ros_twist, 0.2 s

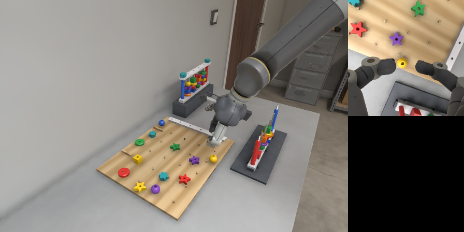R 648 -82 134, 39 -3 -92, 26 -96 14, 30, tips 0 -28 158, 30 124 157, 0 25 160, -30 123 159. Base. Camera 469 536 595, 40 -76 -52, -88 -47 1

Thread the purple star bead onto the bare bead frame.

twist: {linear: {x: 0.051, y: 0.032, z: -0.037}, angular: {x: -0.02, y: 0.04, z: 0.71}}
gripper: {position: 0.030}
thumb: {thumb_x: 0.000, thumb_y: 0.000, thumb_z: 0.000}
index: {index_x: 0.000, index_y: 0.000, index_z: 0.000}
middle: {middle_x: 0.000, middle_y: 0.000, middle_z: 0.000}
ring: {ring_x: 0.000, ring_y: 0.000, ring_z: 0.000}
cmd_vel: {linear: {x: 0.000, y: 0.000}, angular: {z: 0.00}}
